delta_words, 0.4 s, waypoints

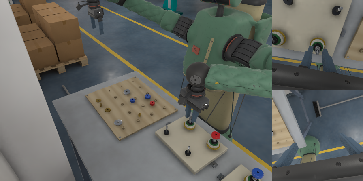R -238 406 1178, 0 100 0, -51 0 86, 110. L 210 596 621, 0 100 0, -52 0 86, 25. Camera 1497, -2 59 81, 100 3 0

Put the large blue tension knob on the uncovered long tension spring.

R right 1 tipaway 0 L left 34 up 21 away 44 ccw 2 open 16
